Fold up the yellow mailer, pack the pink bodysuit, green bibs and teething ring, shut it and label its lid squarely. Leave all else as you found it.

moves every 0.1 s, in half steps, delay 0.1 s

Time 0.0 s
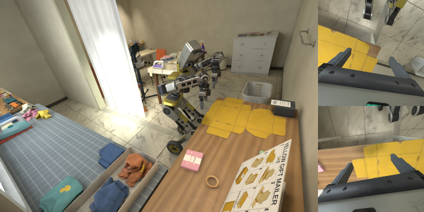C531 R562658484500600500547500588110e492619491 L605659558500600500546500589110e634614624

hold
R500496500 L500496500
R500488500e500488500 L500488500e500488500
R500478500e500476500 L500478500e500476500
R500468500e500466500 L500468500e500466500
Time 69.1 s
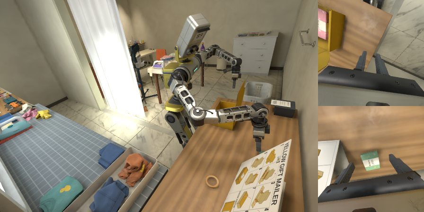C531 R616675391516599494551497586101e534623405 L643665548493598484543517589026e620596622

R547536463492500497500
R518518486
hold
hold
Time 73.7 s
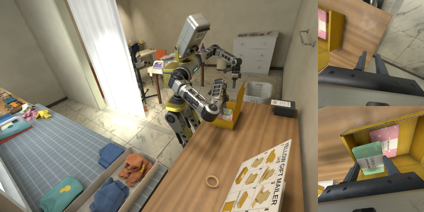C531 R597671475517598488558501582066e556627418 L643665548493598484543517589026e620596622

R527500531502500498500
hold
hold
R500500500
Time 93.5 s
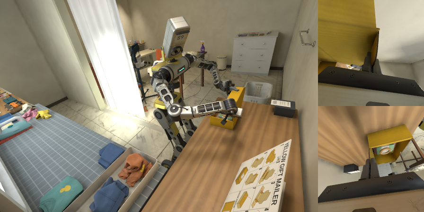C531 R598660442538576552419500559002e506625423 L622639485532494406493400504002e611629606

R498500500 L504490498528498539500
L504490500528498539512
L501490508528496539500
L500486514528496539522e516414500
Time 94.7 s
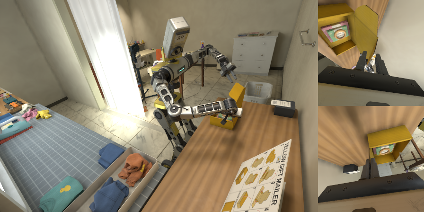C531 R598660442538576552419500558002e506626423 L624630509515555418556427461026e608594625

L538518537520502533500
L547530528525502541500
L561548515532502554500
L563560497533504558500
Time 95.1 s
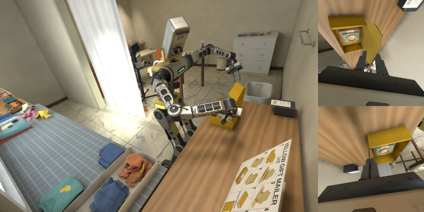C531 R598660442538577552419500559002e506626423 L634635516495570429573453450026e609593624

L555560480530504552500
L548558471529502546500
L533542476520500533500
L518522488510498515500
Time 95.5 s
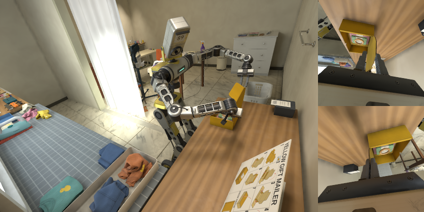C531 R598660442538576552419500559002e506626423 L645648512465577446581495441026e620594601

L508512499505498505500
hold
L502500500
hold
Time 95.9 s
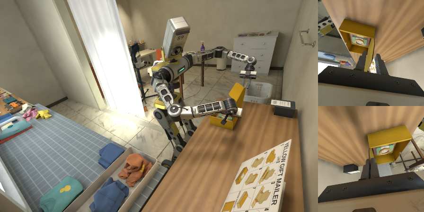C531 R598660442538576552419500559002e506626423 L647650511462577448581501442026e622595594

hold
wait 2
L502500500
hold
hold
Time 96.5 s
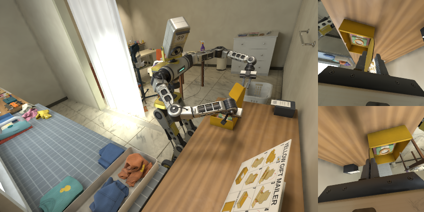C531 R598660442538576552419500559002e506626423 L647649511463577448581500442026e622595595

L494520485498504498500
L485540470498508498500
L480550463498506498500
L480546467
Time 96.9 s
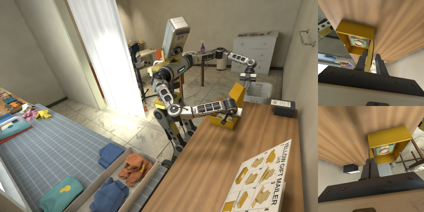C531 R598660442538576552419500559002e506626423 L645655507461577449579499439026e623597592

L486530480
L493512491500500500474
hold
L500502500
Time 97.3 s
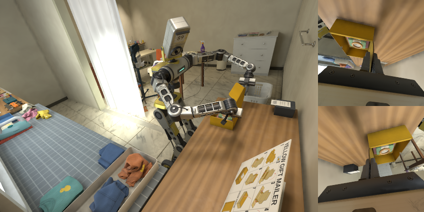C531 R598660442538577552419500558002e506626423 L642660503462577448579498439002e623600589

hold
R500500502502504502500 L500502500500496500500
R495500505500520500500 L496502504500478500500e497486530
R491502511498540498500 L489502507500458500500
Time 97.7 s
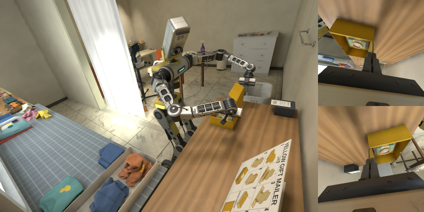C531 R598660442539576551421500561002e505626423 L642660503463577448581499441002e623600589

R488502517498558500500 L483502510500440498500
R488502521500566500500 L479502510500432500500
R490502519500558500500 L479502506500442500500e485460539
R494502515500544502500e483518506 L484502500500456500500
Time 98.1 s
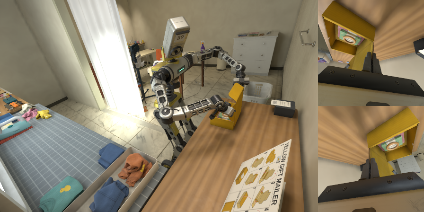C531 R595660446558576530453502588002e493627420 L639660505489576436598498481002e620595602

R499502512502538502500e496532514 L488502499502464502500
R499502512502536502500e502536516 L488502499502466502500e498470496
R497502512500534502500e504530515 L486504500500466500500e498482498
R499504512500534500500 L486504498500466500500e500502502
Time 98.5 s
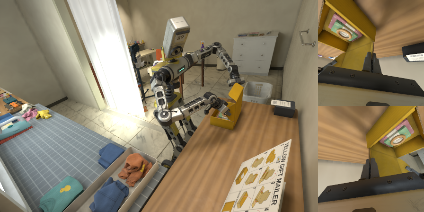C531 R594660448565575512479502598002e490632422 L636660505507576435600498509002e619587604

R499504512498534498500 L486506496498466498500e501526506
R498504514498532498500 L486506496496466498500e503540508
R498504514498532496500 L486506496496468498500e504544504
R500506514498536496500 L489508495496466498500e507550495
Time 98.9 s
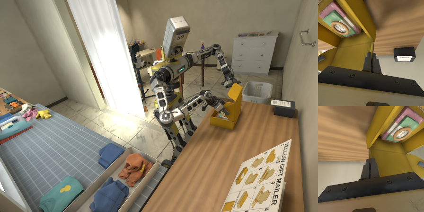C531 R593660451568573495505503600002e491637425 L633660505525573437594497534002e618592606

R502510520497548490500 L485510494493450495500
R501510526496562485500 L479514493487434492500
R499514528495566477500 L475516491479432490500
R499516526493562471500 L477520491473438487500
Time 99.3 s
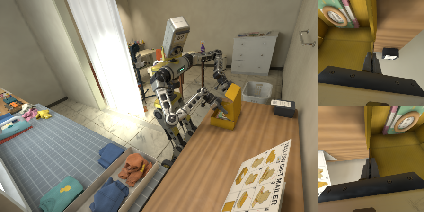C531 R593662456567565465544503590002e498646433 L628661504553565446573497568002e620603601

R495518522490544469500 L480522496472456483500
R492520515483520470500e489526527 L485524504475478477500
R489522509479502471500e468512502 L489526509479496473500e489544491
R487524507475492475500e459506493 L493526511481506470500e490534503
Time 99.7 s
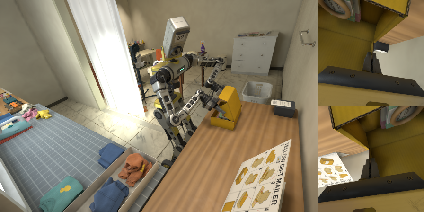C531 R592665460569544443565496576002e501656445 L624665504575544451553503585002e621618588

R487524505472488479500e459502491 L495526511486512468500
R488522503472486481512e463498490 L497526512490514469500
R489514505481490488500 L499520508494510479500
R485504508492496497504 L500510504
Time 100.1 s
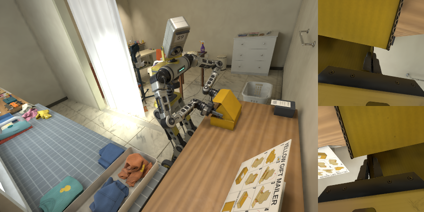C531 R589670461580520443558501582014e492657443 L622669506578520440561498579002e619624589

R456492529 L502506502
R417482553500500502504e462512514
R406488513517502508500e439490485
R421502438538504517508e416446442
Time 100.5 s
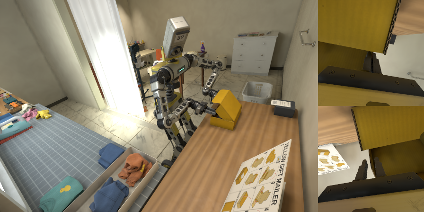C531 R576668468581521445556501583022e487658444 L622669506578518440562497579002e618625589

R461500405546504523500e427430433
R502482418541500527500e470438444
R526470435537494530500
R531464443535494532520
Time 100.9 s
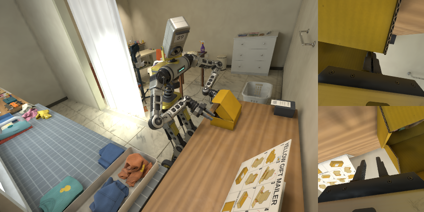C531 R571666451574550454559487580030e474646433 L622669506578518440562497579002e618625589

R527450475536494536500e554458466
R521434510535492542500
R517424530535490544500
R521424543535488548514
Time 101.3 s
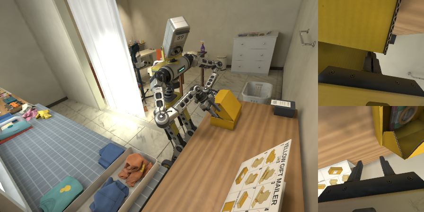C531 R576653447557578474559483579050e485636425 L622669506578518440562497579002e618625589

R533430576536488555500e661446515
R548442608533488560500e672414528
R559476618519492561500e660394545
R562512606505496557500e636396562
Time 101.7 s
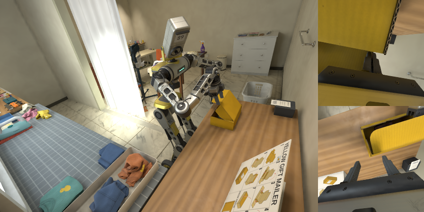C531 R584640465522598499559488580064e517624427 L622669506578518440562497579002e618625589

R545534566500498536500e581430548
R519540524501500512500e521470512 L502504502500500502512
R502530500e495492493 L495504505
R498514498e493490491 L486500513502498502514
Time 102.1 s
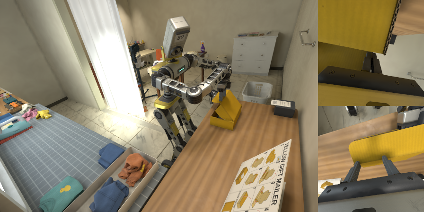C531 R592646477500600500559501581064e536608436 L622670507577518439562498578014e618625590

L453490539
L426484568502498502504e476530554
L474490588502498520500e474486606
L546504592503496543508e475418642
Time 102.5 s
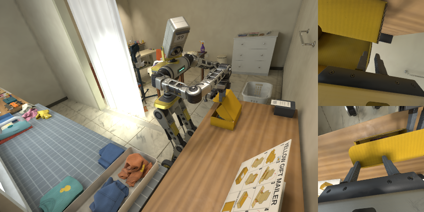C531 R591646477500600500559500581064e535607435 L611668517577522440562499579022e616628595

L580500560509498547500
L577490517513502544500
L570482490515504540500
L566480486518506538520
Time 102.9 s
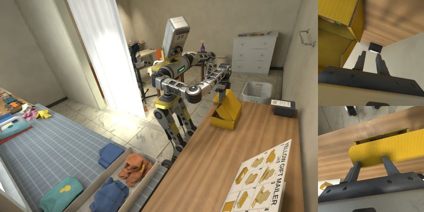C531 R591646477500600500559500581064e535607435 L627667527566549443559513580030e611611619

L556478472518506536500
L540478452518506536500
Re500504500 L529482441520508539500e540460436
Re500504500 L523484438524508539526e542458420
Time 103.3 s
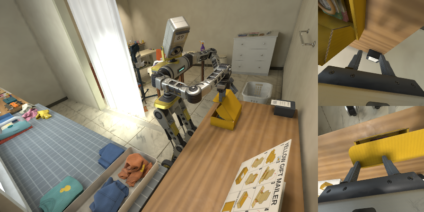C531 R591646477500600500559500581064e535607435 L637662519547572448558519579050e613602618

L508494416534508538500e548478381
L488508392545510542500e549506337
R502508496 L466522391550510540500e531520318
L456528410550506534500e508514326
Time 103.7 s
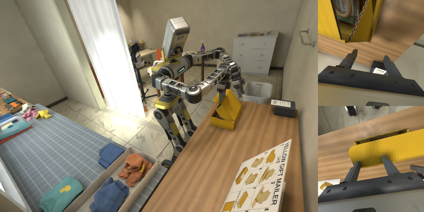C531 R592646477500600500559500581064e535607435 L638661499520593469558514580076e623597592

L452532424549504530500
L463524439540502523500
L480514467
L497504492504500502500
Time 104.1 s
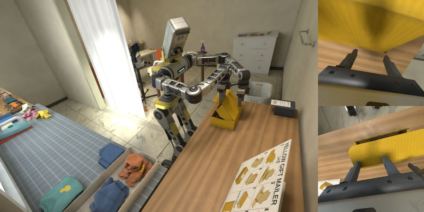C531 R592646477500600500559500581064e535607435 L629667485500600500559500580076e621600558

hold
hold
R493514505e495496495 L496506500
R484524512e491490491 L492510501500498500500
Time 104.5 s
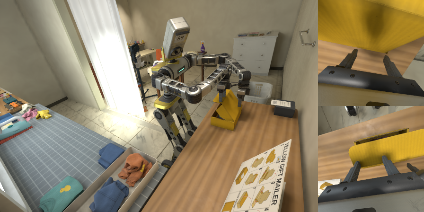C531 R591646477500600500559500581064e535607435 L629667485500600500559500580076e620601555

R474540519 L487516505
R467554522 L485520510
R467562520 L486520513
R474556517 L489520511
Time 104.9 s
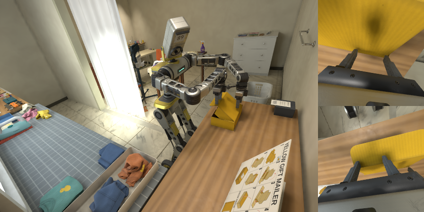C531 R586654481500600500559500581064e533608433 L626670486500600500559500581076e621602556

R485532508 L491516505
R494502503 L496510502
R496470502
R487454509
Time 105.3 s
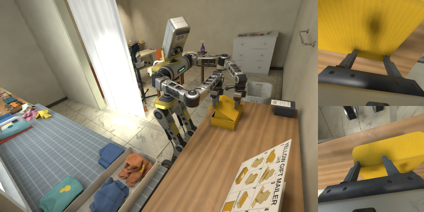C531 R583658483500600500559500581064e531612433 L625673487500600500559500581076e621603558

R450486534
R415536553
R428576544e484542498
R467588522
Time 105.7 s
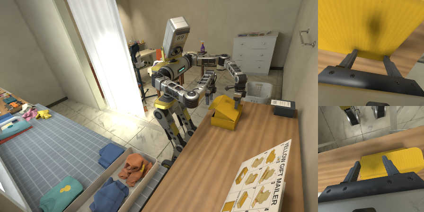C531 R571659491501600500559500581064e530612432 L625673487500600500559500581076e621603558

R502562500
R520528486
R522514482
R520516484
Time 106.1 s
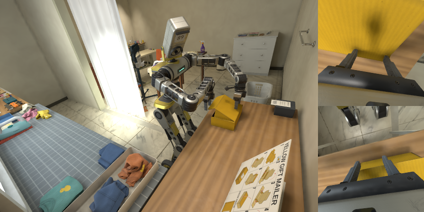C531 R571670490500600500559500581064e528618432 L625673487500600500559500581076e621603558

R524516483498500498500
R531514477495500493500
R537510472490500485500
R540508470486500480500 L496510504
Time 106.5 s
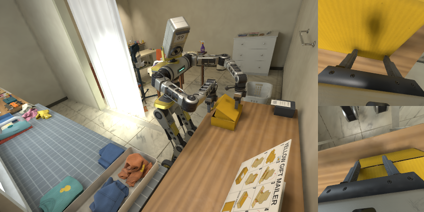C531 R576674486503600498559500581064e528619432 L625672487500600500559500581076e621603558

R529506479489502487500 L493516505
R515506492 L491524507
R504504498 L489528507
R500504500500500498500 L489532509
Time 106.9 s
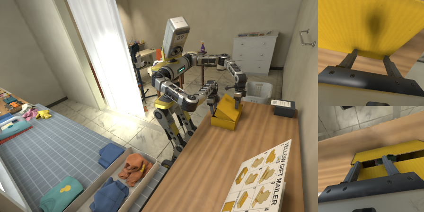C531 R581676483511599492559501581064e529619432 L625672487501600499558500581076e621603558

L491532507
hold
L498514502
hold
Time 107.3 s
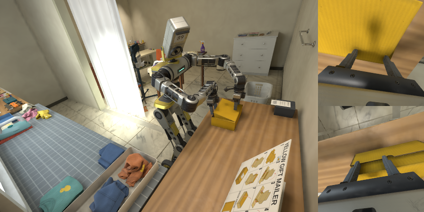C531 R580676483511599492558500581064e528619432 L624675488500600500558500581076e621604558

R502500498
hold
R500500500502502502500
R489494509509500513500 L500510500
R478486516516498522500 L502512498500498500500
R482472512512498518500 L502516498
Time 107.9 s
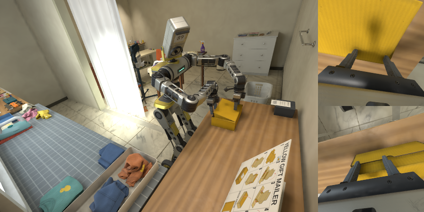C531 R580675484508600494558500581064e528619432 L624675488500600500559500581076e621604558

R496462500 L502520498
R516476486e504480496 L502518498
R527504477e504490500 L502514498
R526526481
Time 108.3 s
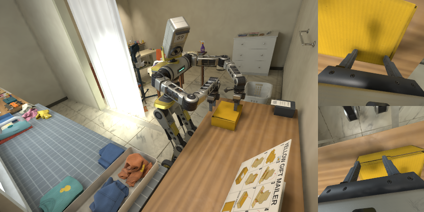C531 R579669484500600500558500582064e529617432 L624677488500600500558500582076e621605558

R515536490
R506536497
R502526498 L502502498
R502494500 L502482498
